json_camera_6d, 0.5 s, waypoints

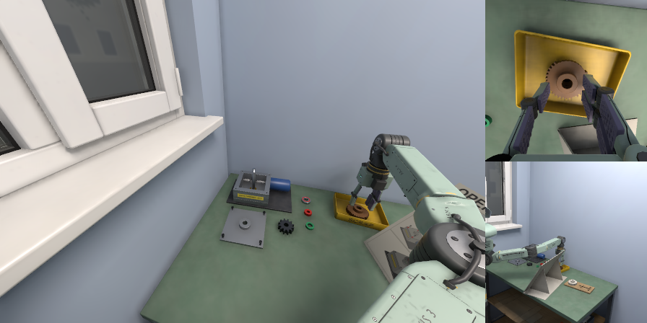R 463 160 650, 0 86 51, 98 11 -18, 49. Base. Camera 535, 0 -86 -51
{"arm": {"position": [0.463, 0.160, 0.650], "rotation": [0.215, -0.500, 0.839, 0.977, 0.113, -0.183], "gripper": 0.049}, "base": [0.000, 0.000, 0.000]}

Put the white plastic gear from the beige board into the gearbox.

{"arm": {"position": [0.420, 0.086, 0.584], "rotation": [0.215, -0.545, 0.810, 0.977, 0.118, -0.180], "gripper": 0.050}, "base": [0.000, 0.000, 0.000]}
